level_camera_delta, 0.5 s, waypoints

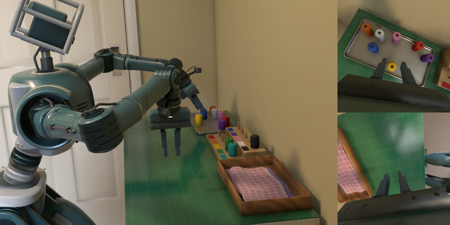R -19 450 1288, 0 100 0, -100 0 -9, 24. L 101 503 1978, 48 87 14, 28 0 -96, 39. Base. Camera 582, -1 25 97, 100 6 0

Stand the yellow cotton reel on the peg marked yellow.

R500500500 L501552500500500500500
